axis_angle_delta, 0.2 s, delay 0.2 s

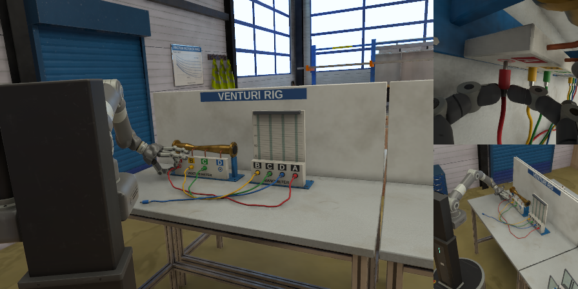R 759 -164 57, 3 -80 -60, -30 -58 76, 7, tips 0 -18 158, 30 93 177, 0 12 161, -30 94 177. Base. Camera -824 -316 479, 98 -4 -20, -5 -100 -6

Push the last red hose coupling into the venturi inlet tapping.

position: 0.4 -0.3 0.0; gripper: 0.0; thumb: 0.0 1.0 -0.7; index: 0.0 0.0 0.0; middle: 0.0 -1.3 -0.8; ring: 0.0 0.0 0.0
base: 0.0 0.0 0.0
